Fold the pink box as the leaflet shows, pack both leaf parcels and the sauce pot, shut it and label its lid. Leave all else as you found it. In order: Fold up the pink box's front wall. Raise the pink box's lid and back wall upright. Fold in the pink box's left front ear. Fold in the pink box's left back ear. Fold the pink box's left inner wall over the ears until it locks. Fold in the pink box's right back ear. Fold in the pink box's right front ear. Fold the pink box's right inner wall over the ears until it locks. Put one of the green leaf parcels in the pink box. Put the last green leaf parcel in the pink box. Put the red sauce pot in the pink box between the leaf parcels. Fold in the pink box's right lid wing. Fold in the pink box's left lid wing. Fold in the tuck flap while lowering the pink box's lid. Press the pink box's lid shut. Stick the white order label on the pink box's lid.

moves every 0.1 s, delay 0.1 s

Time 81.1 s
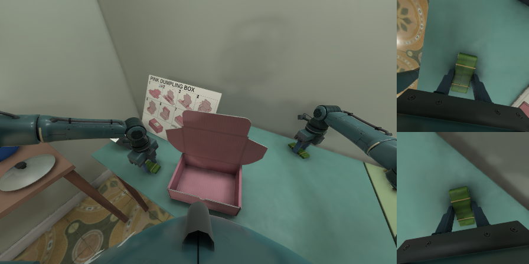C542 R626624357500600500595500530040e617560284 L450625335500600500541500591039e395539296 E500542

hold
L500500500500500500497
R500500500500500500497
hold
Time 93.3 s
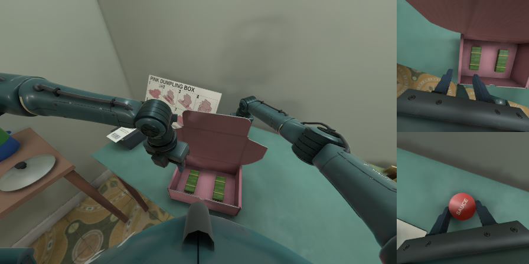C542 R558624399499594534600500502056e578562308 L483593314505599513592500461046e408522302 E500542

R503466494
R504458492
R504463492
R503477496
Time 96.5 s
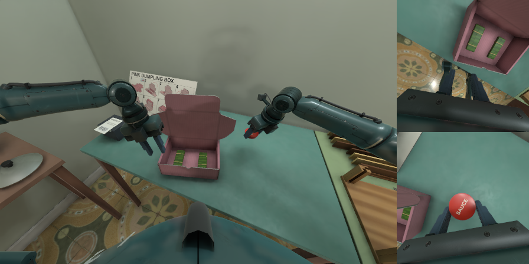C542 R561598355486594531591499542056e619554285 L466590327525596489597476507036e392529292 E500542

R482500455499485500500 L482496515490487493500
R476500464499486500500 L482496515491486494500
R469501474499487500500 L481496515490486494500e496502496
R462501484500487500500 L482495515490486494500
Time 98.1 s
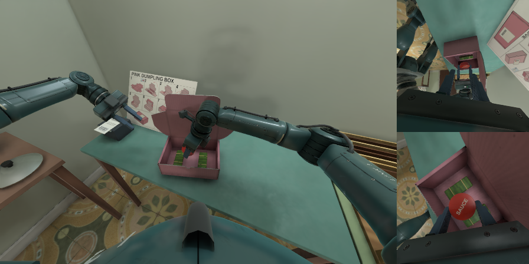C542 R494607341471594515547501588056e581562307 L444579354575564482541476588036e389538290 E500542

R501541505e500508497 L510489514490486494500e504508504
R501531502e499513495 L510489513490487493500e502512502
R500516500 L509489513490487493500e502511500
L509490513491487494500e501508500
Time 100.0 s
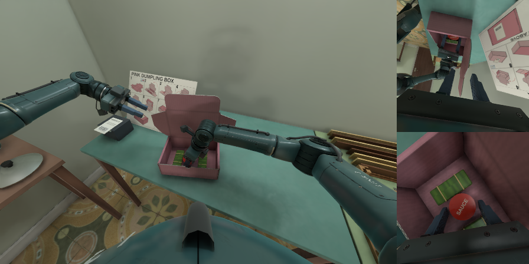C542 R494623343470594516547500588069e579569305 L450572363586550494511493599036e391543292 E500542

R506467495499501500500
R508453491497504501500
R510451488493508502500
R513458488490512503497
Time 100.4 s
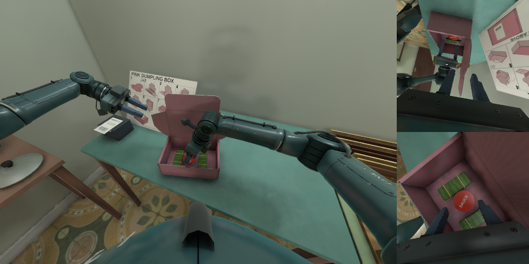C542 R496611341470594515550502587069e582564306 L450572363586550494511493599036e391543292 E500542

R518469490487515504500
R522479491485518505500
R525486494484520506497e523497491
R527491495483521506500
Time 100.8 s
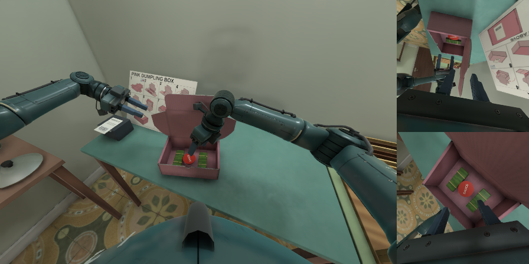C542 R503596336466594505567520572066e589561305 L450572363586550494511493599036e391543292 E500542

R527492496482521506497
R527492496482521506500
R527491497483521505497
R527491497483521505500
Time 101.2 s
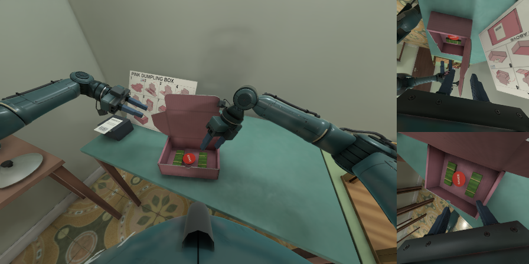C542 R515592334457590493582542539060e600561299 L450572363586550494511493599036e391543292 E500542

R527491499482521506500
R526492501482521506500
R527492503483522506500
R527492504483521506500
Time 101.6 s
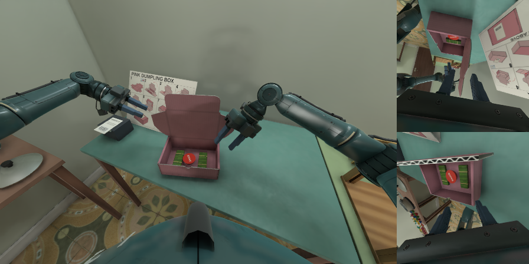C542 R527588333445583485584555498057e610561291 L450572363586550494511493599036e391543292 E500542

R527492506483521506500
R526493507483521505500
R527493508482521505500
R525493510482521506500
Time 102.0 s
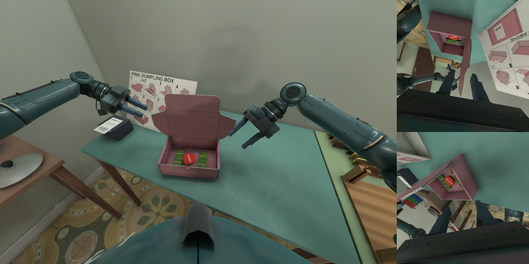C542 R539584336433573485571556458057e617561284 L450572363586550494511493599036e391543292 E500542

R522493512483521506500e510495489
R517493517484522506500e507495493
R512492522483522505500
R507492527483521506500
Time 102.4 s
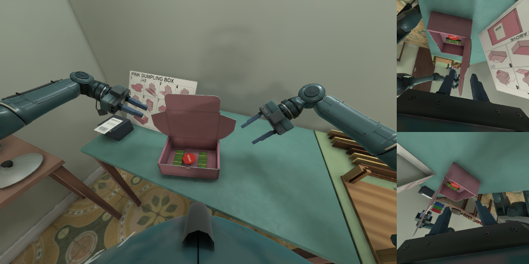C542 R549581341423563491546546424057e621560279 L450572363586550494511493599036e391543292 E500542

R501492531483521506500
R498493534483522506500
R497493536483521505500
R497493533485519505500
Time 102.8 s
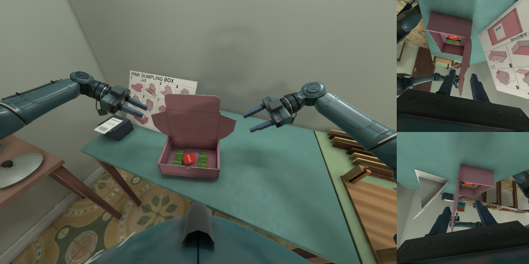C542 R550577354416554502514526404057e618560283 L450572363586550494511493599036e391543292 E500542

R498495526488516504500
R499496517492511503500
R499498507
hold
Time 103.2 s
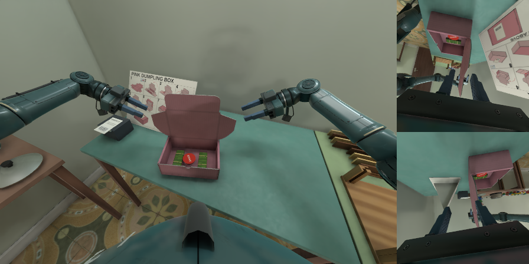C542 R549575366414550512490507401057e614559288 L450572363586550494511493599036e391543292 E500542

R500500500
hold
R498502502499500500500 L504500501499499500500
R494504505497500500500 L512501503497499500500e506506505
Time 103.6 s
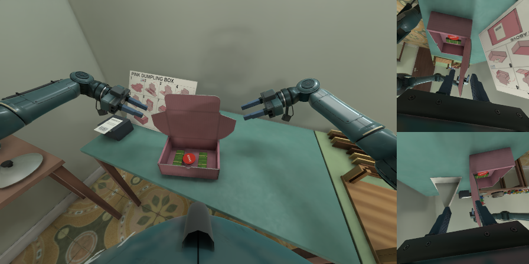C542 R549575367414550512490506401057e614559288 L450572363586550494510493599036e391543292 E500542

R488506506497499500500 L523502504496499500500
R481509506497499500500 L533503502497499500500
R476511505 L539503499
R474511503 L542503497499500500500
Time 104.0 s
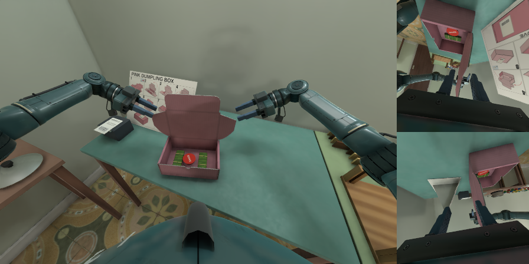C542 R543578369414550509491502400057e610560292 L461573364586550493509498600036e394545295 E500542

R481509502 L540504497500500500464
R491504501 L537505496500500500500
L526504497
L512502498
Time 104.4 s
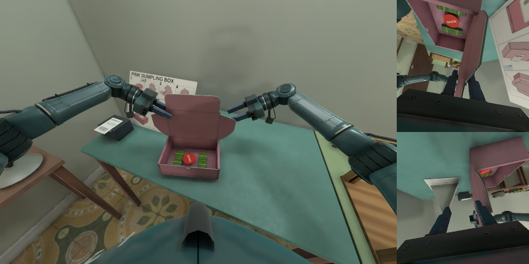C542 R536581370414550509490502400057e606562294 L478575362586550493509499600021e399547298 E500542

L502501500
hold
hold
hold
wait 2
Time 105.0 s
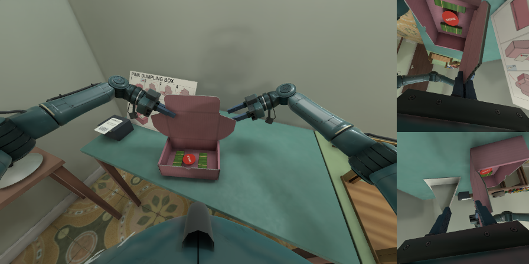C542 R536581370414550509490502400057e606562294 L480575362586550493509498600002e400548299 E500542

L499501501
hold
hold
hold
R498501491e508499494
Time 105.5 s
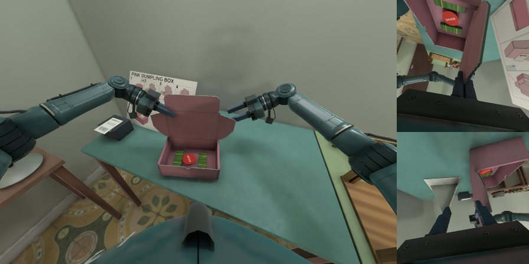C542 R536581370414550509490502400057e606562294 L479575362586550493509498600002e400548299 E500542

R494501480e515499488
R490500473
R484499470
R474499474
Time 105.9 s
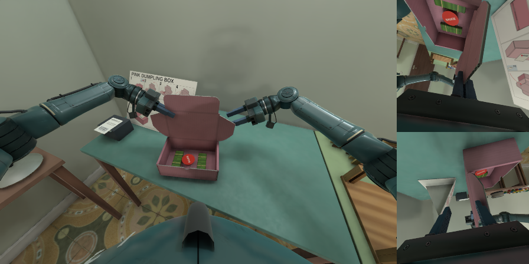C542 R533581361414550510490502401057e611562289 L479575362586550491511499599002e400548299 E500542

R466498482 L502501502
R461496492
R462495500500500501460
R475497503500500501460
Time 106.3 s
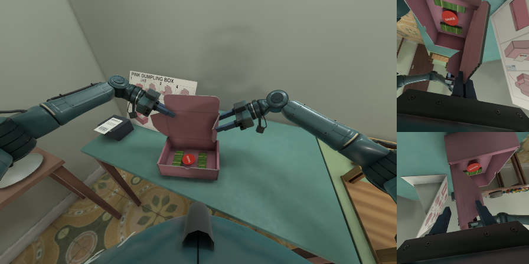C542 R519580355414550509491502400056e611563289 L479575363586550493509498600002e400548299 E500542

R490500504500500500460
R498500505500500500460
R499500505500500500467
R498500503
